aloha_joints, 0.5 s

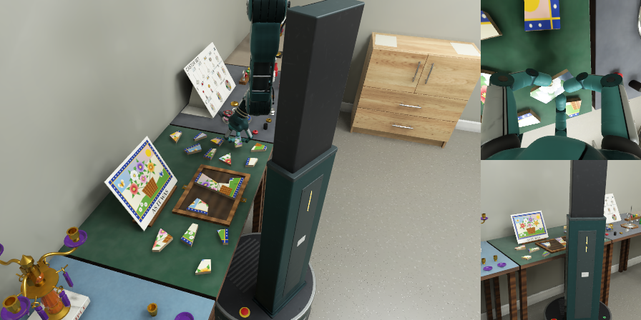R joints 42 4 71 34 -86 50, 354 -165 43, 15 -14 -98, -21 -97 11, 26, tips 0 -25 137, 12 7 130, -22 13 137. Torso joints 834. Base. Camera -591 751 952, 56 -55 -62, -69 -72 2
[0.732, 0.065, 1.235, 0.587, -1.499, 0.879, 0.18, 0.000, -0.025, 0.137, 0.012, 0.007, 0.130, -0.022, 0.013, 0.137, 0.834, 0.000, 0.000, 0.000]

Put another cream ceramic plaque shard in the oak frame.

[0.473, -0.116, 1.473, 0.444, -1.788, 0.490, 0.08, 0.000, -0.017, 0.132, 0.012, 0.007, 0.130, -0.010, 0.006, 0.129, 0.834, 0.000, 0.000, 0.000]
